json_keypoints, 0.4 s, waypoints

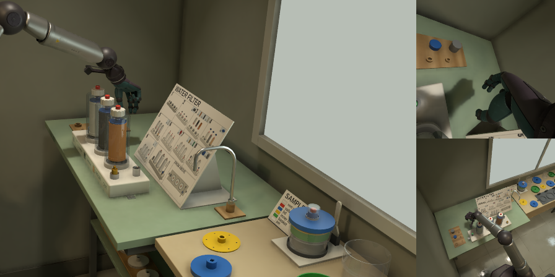R 721 162 131, 9 -22 -97, 78 62 -6, 51, tips 15 14 124, 24 79 125, 6 80 125, -10 40 66, -21 39 59. Base. Camera 90 -1597 744, 46 82 -35, 89 -46 8
{"arm": {"points": [709.7, 188.6, 247.2, 693.4, 140.3, 132.9, 748.6, 184.6, 128.3], "thumb": [14.6, 13.5, 124.4], "index": [24.3, 79.3, 125.3], "middle": [6.0, 79.5, 125.2], "ring": [-9.8, 40.0, 66.1], "little": [-21.4, 39.1, 59.4]}, "base": [0.0, 0.0, 0.000]}

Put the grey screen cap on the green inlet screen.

{"arm": {"points": [695.5, 376.6, 196.1, 706.5, 311.7, 89.7, 757.7, 360.2, 88.8], "thumb": [14.7, 13.2, 124.4], "index": [24.3, 79.4, 125.3], "middle": [5.9, 79.6, 125.2], "ring": [-9.8, 40.0, 66.0], "little": [-21.4, 38.5, 59.4]}, "base": [-0.1, 0.0, 0.000]}
